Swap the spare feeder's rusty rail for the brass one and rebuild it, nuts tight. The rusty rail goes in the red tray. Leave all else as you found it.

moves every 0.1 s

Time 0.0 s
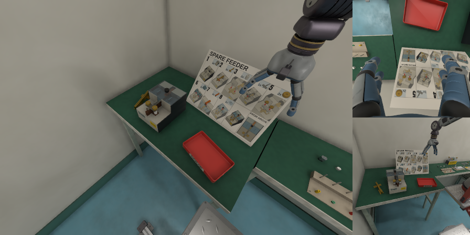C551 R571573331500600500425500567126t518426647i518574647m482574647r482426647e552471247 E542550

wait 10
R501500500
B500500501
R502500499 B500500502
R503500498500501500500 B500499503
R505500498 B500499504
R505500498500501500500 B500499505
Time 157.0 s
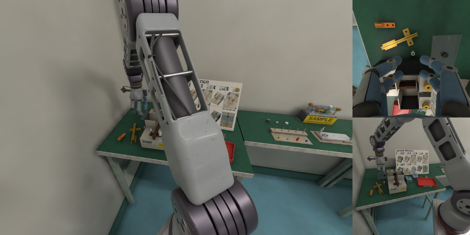C537 R448608412499600501519500598037t518473647i518526647m482527646r482473646e483498340 E450537

R539486464499507500500
R546491456500508500500
R549496452500508500500
R549502453499508499500
R546509457499508499500
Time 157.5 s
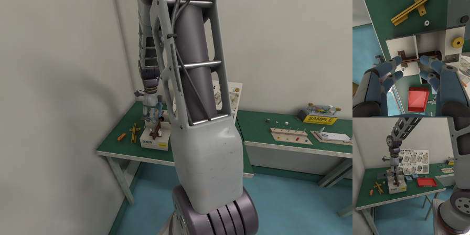C537 R471606389499600500533500594037t518473647i518526647m482527646r482473646e496483323 E450537

R539515462499508499500
R526518475500506499500
R513517487500504499500
R504510496
R501504499
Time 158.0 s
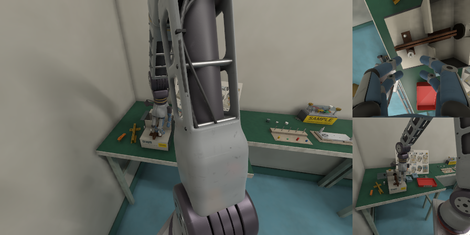C537 R481613380499600501540500592037t518473647i518526647m482527646r482473646e501481319 E450537

hold
hold
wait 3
R499506500t500504500i500497500m500497500r500503500
R499512499500501500500t500507500i500493500m500493500r500506500
R499516499t500510500i500490500m500490500r500509500
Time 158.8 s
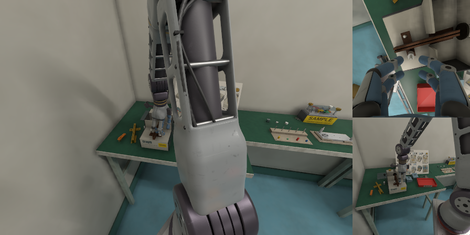C537 R480616380500600500541500591028t518478647i518522647m482523646r482477646e500481321 E450537

R500516500t500511500i500489500m500489500r500511500
R500515500t500506500i500495500m500490500r500511500
R500512500t500505500i500495500m500495500r500505500
Rt500503500i500499500m500496500r500504500
R500502500t500504498i500494498m500497498r500503498
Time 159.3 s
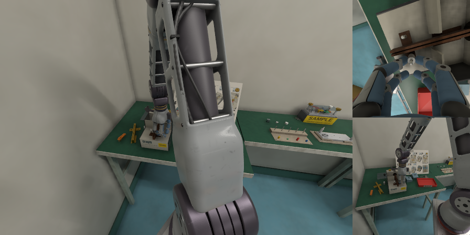C537 R480621380500600500541500591012t518487647i518515647m482512647r482488646e498484325 E450537

Rt500507497i500489496m500492497r500508497
Rt500509496i500485494m500489495r500510495
Ri500486494m500492496
Rt500510496i500486494m500493497r500507497
Rr500506498
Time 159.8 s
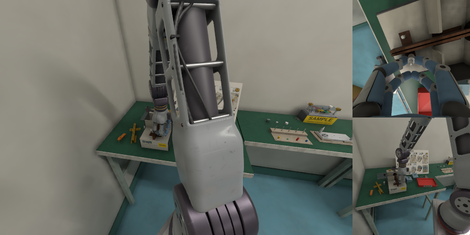C537 R480621380500600501541500591010t518488646i518513646m482506644r482493644e498484325 E450537

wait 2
R500493500
R500486500
R500479500
R500477500
R501475499
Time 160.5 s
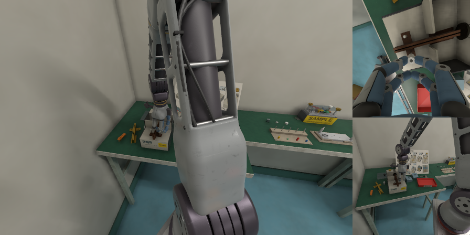C537 R480614380499600501541500591010t518488646i518513646m482506644r482493644e500481320 E450537

R504475499499498500500
R514482497499495500500
R526494494500492500500
R537514491500490500500
R542533490500489500500
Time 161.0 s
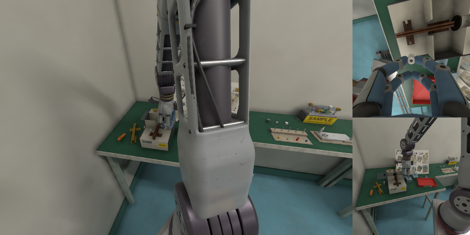C537 R490609378499600500532500595010t518488646i518513646m482506644r482493644e505478314 E450537

R539549491499490500500
R531556492500491500500
R519554495500494500500
R510546497500496500500
R503533499
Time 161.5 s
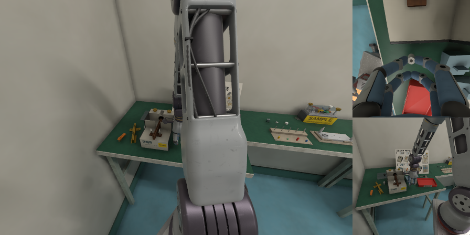C537 R503635374499600499519501598010t518488646i518513646m482506644r482493644e509487333 E450537

R501520500
R500510500
R500506500
R500503500
hold
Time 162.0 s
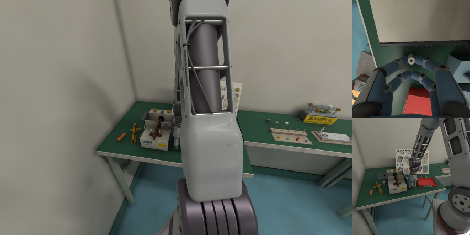C537 R504641374499600499518501598010t518488646i518513646m482506644r482493644e508491338 E450537

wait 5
Rt500505498i500493498m500497499r500503499
Rt500501500i500499500m500499500r500501500
Rt500499500i500501500m500501500r500499500
R500500500
R500500500501499500500t500499500i500501500m500501500r500499500
R500498500t500499500i500501500m500501500r500499500
R500492500500500500500t500495500i500505500m500505500r500495500
R500484500t500492500i500509500m500512501r500489501
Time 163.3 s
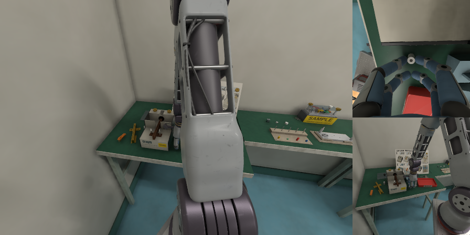C537 R504640374499600500517500598016t518484647i518516647m482509644r482491644e508490337 E450537

R499472501500499500500t500490500i500511500m500516502r500485502
R497461502500495500500t500491500i500509500m500515502r500486502
R490448507500484500500i500505500r500490501
R482441514500471500500
R470446521500458500500m500503500
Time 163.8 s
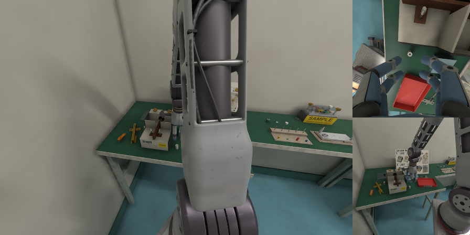C537 R500618377499600500496500600039t518472647i518528647m482526646r482473646e508480320 E450537

R462458526499449500500
R456474530499445500500
R456487530500444500500
R459501528501445500500
R465509524501449500500
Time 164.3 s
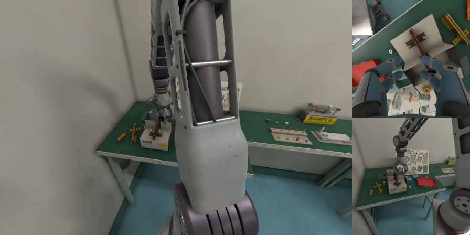C537 R481605390500600499422500563040t518472647i518528647m482528646r482473646e500482322 E450537

R477513516500461501500
R488512508500475501500
R496507503500488501500
hold
hold
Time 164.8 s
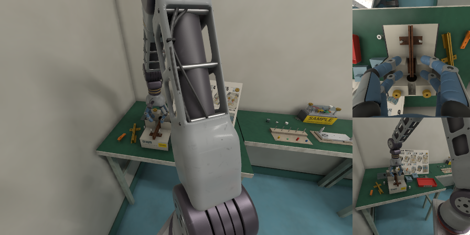C537 R472610396500600499402500517040t518472647i518528647m482528646r482473646e496486328 E450537

hold
hold
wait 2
R500506500501500500500t500504500i500496500m500497500r500503500
R500512501t500506500i500495500m500495500r500504500
R500519501t500506500i500495500r500504500
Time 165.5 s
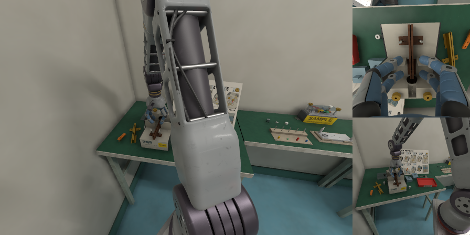C537 R473613396500600500402500518032t518477647i518524647m482525646r482475646e496487329 E450537

R500521501t500506500i500495500m500496500r500504500
R500520500t500506500i500495500m500496500r500504500
R500516500t500506500i500495500m500496500r500504500
R500512499t500506500i500495500m500496500r500504500
R500510500t500506500i500495500m500496500r500504500
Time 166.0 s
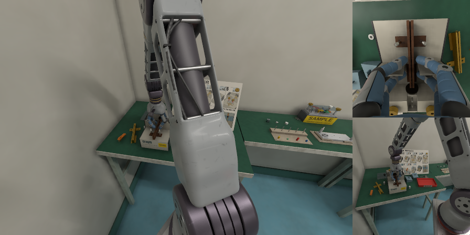C537 R473622396500600500402500518015t518486647i518517647m482519646r482481646e494490334 E450537

R500505500t500506500i500495500m500496500r500504500
R500502500t500506500i500495500m500496500r500504500
Rt500500499i500495500m500496500r500504500
Ri500499500m500496500r500504500
Ri500500499m500496500r500504500
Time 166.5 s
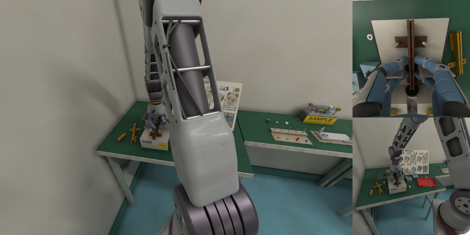C537 R473623396499600500402499518010t518487647i518514647m482514647r482487646e494491335 E450537

Rm500495500r500504500
R500500500500500499500m500501500r500504500
Rt500505498i500492497m500493497r500506497
Rt500513495i500480492m500481491r500518492
Rt500520490i500470485m500470484r500528484
Rt500521489i500469483m500469482r500530482
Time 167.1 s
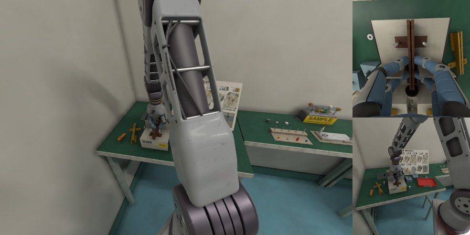C537 R472623396500600500402500518006t518490646i518512646m482511646r482489646e494491335 E450537

Ri500470483m500470483
R500498500
R500492500
R500485500
R500478500
R500474500
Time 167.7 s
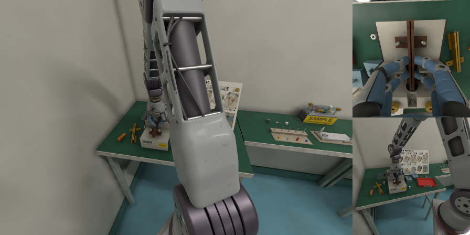C537 R473618396500600500402500518006t518490646i518511646m482511646r482490646e495489332 E450537

R500472500
R501473500500501500500
R507473499500506500500
R516475495500512500500
R534484490500523500500
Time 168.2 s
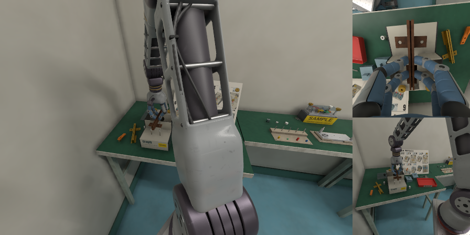C537 R475604395500600501403500526006t518490646i518511646m482511646r482490646e499483324 E450537

R550497485500532500500
R561508481499537500500
R564515479499537500500
R565520480500537500500
R564523480500536500500
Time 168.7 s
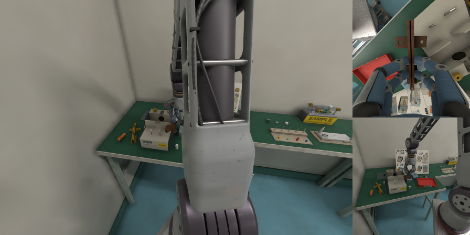C537 R505609386500600500436500577006t518490646i518511646m482511646r482490646e511480319 E450537

R563525481499536499500
R562527481499536499500
R562528481500536499500
R561528481500536500500
R557527482500537500500
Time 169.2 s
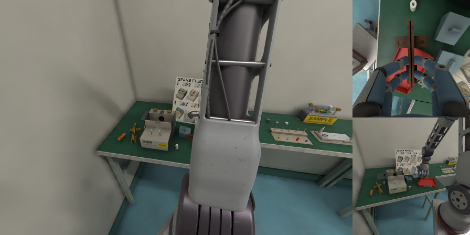C537 R537623376499600500495500600006t518490646i518511646m482511646r482490646e526483324 E450537

R551525484500537499500
R536518489500530499500
R520510494500521499500
R508503498500511499500
hold
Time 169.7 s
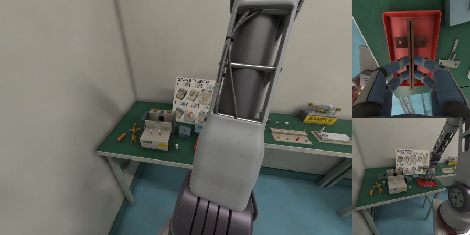C537 R553631371500600500540500592006t518490646i518511646m482511646r482490646e536486328 E450537

hold
hold
Rr500529484
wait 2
R500505501500499502500
R501511502501499503500
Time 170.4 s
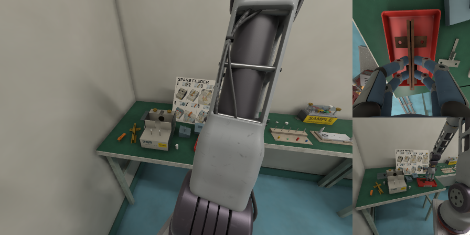C537 R553632371499600500540500592006t518490646i518511646m482511646r482490646e536487328 E450537

R501516502501500503500
R500516500
R500515500
R500511499
hold
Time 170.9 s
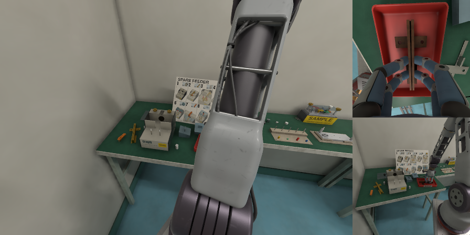C537 R553640372497600501540500592006t518490646i518511646m482511646r482490646e540492334 E450537

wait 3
R500500500
Rt500521488m500471484r500528484
hold
hold
R500501500t500511495i500484493m500485494r500515494
Rt500500501i500499500m500499500r500501500
Rt500499500i500501500m500501500r500499500
hold
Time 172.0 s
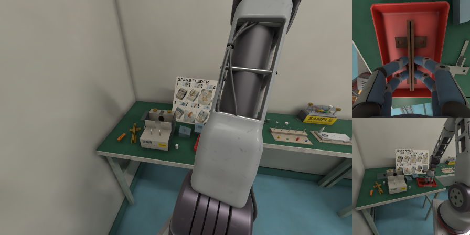C537 R553640372497600501540500592010t518488647i518513646m482513646r482488646e540492334 E450537

R500500500t500500499i500500499r500500499
R500498500t500499500i500501500m500501500r500499500
R500492500t500495500i500504500m500504500r500495500
R500486500t500490500i500509500m500509500r500490500
R496480501500501500500i500508500
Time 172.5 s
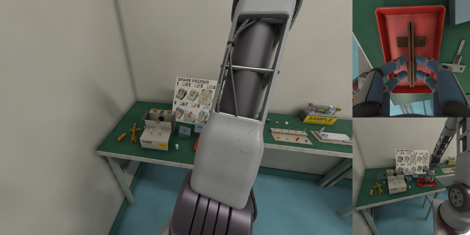C537 R553636372497600501540500592023t518480646i518519646m482519646r482481646e539490332 E450537

R489477503500503500500t500495500i500505500m500505500r500495500
R473473506500508500500
R457471510500512500500
R445470513500514500500
R440471515499514500500
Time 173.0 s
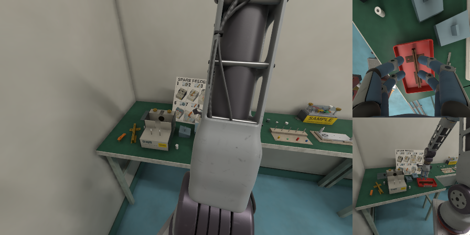C537 R534622376498600502555500583029t518477646i518522646m482522646r482478646e526482323 E450537

R436473515499514500500
R435475516500514500500
R434476516500514500500
R434478516500514501500
R433481516500514501500
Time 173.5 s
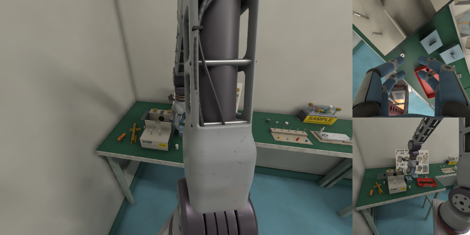C537 R501609384499600502574500567029t518477646i518522646m482522646r482478646e511479318 E450537

R433484517500514501500
R432487517500514500500
R432490517500515500500
R431494517499515501500
R431500517499516501500
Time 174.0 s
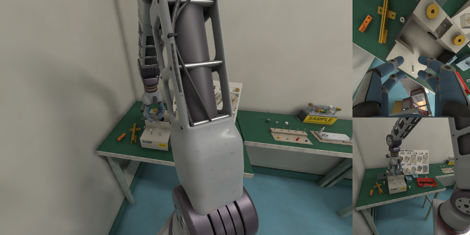C537 R466604393499600501589500546029t518477646i518522646m482522646r482478646e496483322 E450537

R432508516500516501500
R434517516500516500500
R441532514500515500500
R451545512500514501500
R468554508500512501500
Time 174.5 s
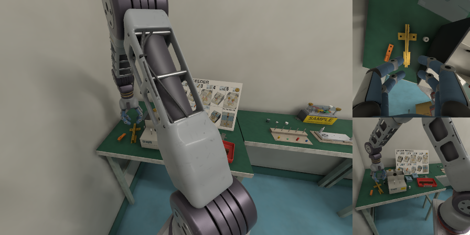C537 R436618400500600500598500521029t518477646i518522646m482522646r482478646e478496335 E450537

R483555505500509501500
R493544502
R499529500
R501514500
R501505500501500500500
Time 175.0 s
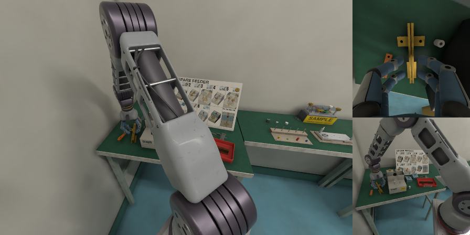C537 R433635401499600500599501515029t518477646i518522646m482522646r482478646e471507343 E450537

hold
hold
hold
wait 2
R500506499t500503500i500497500m500497500r500502500
R500512499499501500500t500504500i500496500m500496500r500504500
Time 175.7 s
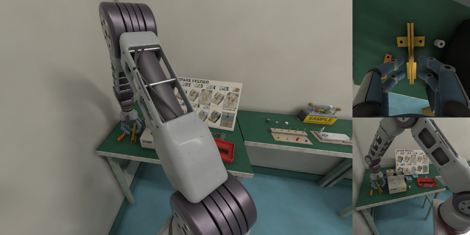C537 R433636401499600501599500515026t518479646i518521646m482521646r482479646e471507343 E450537

R500515499t500504500m500496500
R500512500t500504500i500496500m500496500r500504500
R500507500t500504500i500496500m500496500r500504500
Rt500504500i500496500m500496500
Rt500504500i500496500m500496500r500504500
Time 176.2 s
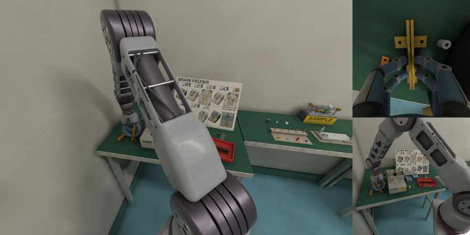C537 R433641400499600500599501514014t518485646i518515646m482515646r482485646e469510345 E450537

Rt500504500i500496500m500496500r500504500
Rt500504500i500496500m500496500
Rt500499500i500496500m500501500r500504500
Rt500499500i500501500m500501500r500504500
Rt500505498i500494497m500492497r500505498
Rt500514494i500481491m500480491r500517491
Rt500521490i500471484m500470484r500528484
Rt500522489i500469483m500469483r500530483
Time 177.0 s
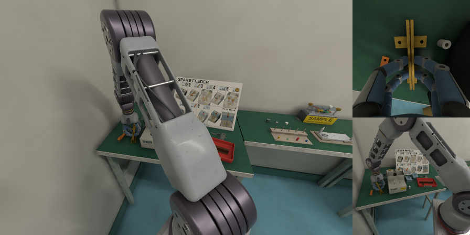C537 R433641400499600500599501514006t518489646i518511646m482511646r482490646e469510345 E450537

Ri500470483r500529483
R500498500m500470483
R500491500
R501480500500499500500
R503461500500492500500
R507445500500483500500
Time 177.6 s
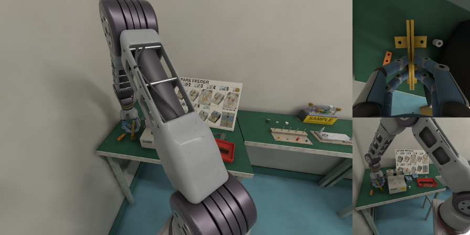C537 R434630400500600500598500522006t518490646i518511646m482511646r482490645e472506342 E450537

R514438499500469500500
R521440498500456500500
R526450497500448500500
R529461497500445500500
R531473497500444500500
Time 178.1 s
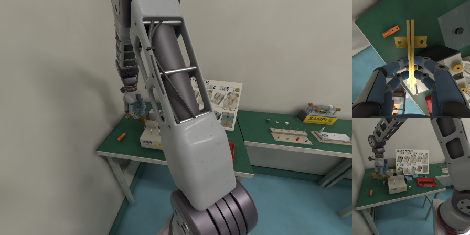C537 R446605399499600500551500586006t518490646i518511646m482511646r482490645e483491331 E450537

R531479497500444500500
R531486497499444500500
R530491497500444499500
R530496497500444500500
R529500497500444500500
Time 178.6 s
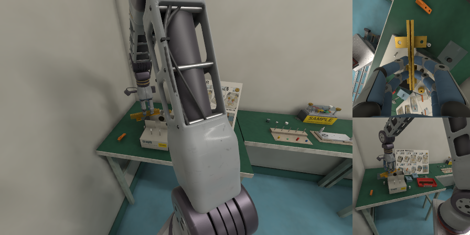C537 R462600397500600500456500590006t518490646i518511646m482511646r482490645e492485325 E450537

R528506497500444500500
R525509497500445500500
R521514498500449500500
R515517499500456500500
R508518499500472500500
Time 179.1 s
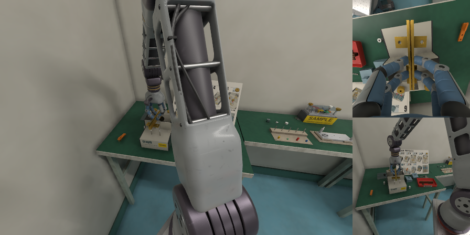C537 R472606396500600500404499529006t518490646i518511646m482511646r482490645e497485326 E450537

R502516499500487500500
R500509499
R500503500
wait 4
Rt500521488r500528484
hold
hold
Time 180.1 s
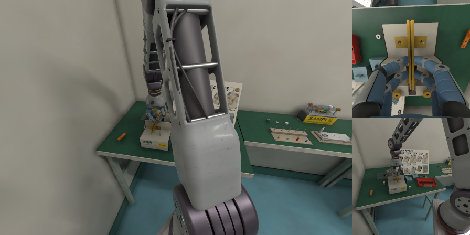C537 R472610396500600500402500518005t518490646i518511646m482511646r482490646e496486328 E450537

R500499500499500500500
R500500500499499500500
R501502500499499499500
R501503499
R500504499
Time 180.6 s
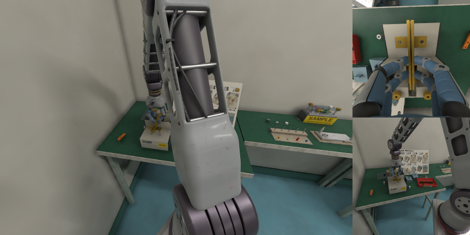C537 R473612396501600499402501518005t518490646i518511646m482511646r482490646e496487329 E450537

R500505500
R500505500
R500505500
R500505500
R500505500
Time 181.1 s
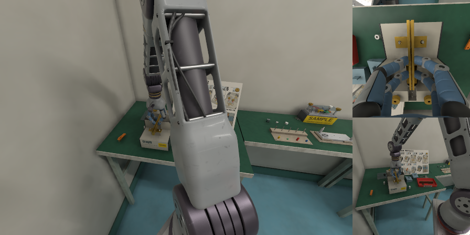C537 R473615396501600499402501518005t518490646i518511646m482511646r482490646e495488331 E450537

R500505500
R500505500
R500505500
R500504500
R500505500
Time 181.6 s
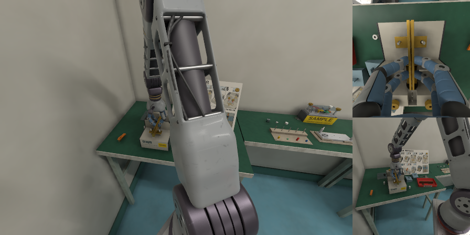C537 R473618396501600499402501518005t518490646i518511646m482511646r482490646e495489333 E450537

R500505500
R500505500
R500505500
R500505499
R500505499
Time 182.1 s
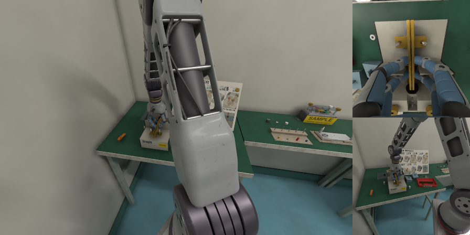C537 R473621396501600499402501518005t518490646i518511646m482511646r482490646e494490334 E450537

R500504500
R500505500
R500503500
hold
R500499500
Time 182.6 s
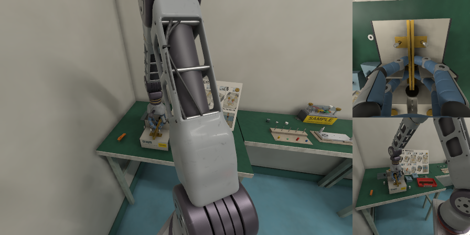C537 R473623396500600499402501518005t518490646i518511646m482511646r482489645e494491335 E450537

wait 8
R500500500t500511495i500484493m500484493r500515494
Rt500501500i500499500m500499500r500501500
Rt500499500i500501500m500501500r500499500
hold
R500500500t500500499i500500499m500500499r500500499
R500498500t500499500i500500499m500501500r500500499
R500492500t500495500i500504500m500504500r500496500
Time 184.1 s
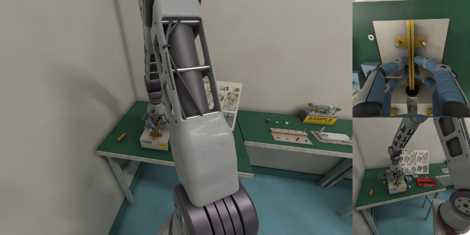C537 R473622396501600499402501518011t518487646i518514646m482514646r482487646e494491335 E450537

R500485500t500490500i500510500m500509500r500490500
R500479500t500490500i500511500m500510500r500489500
R500476500i500507500r500492500
R501475500500501500500i500503501r500496501
R503475498499505500500
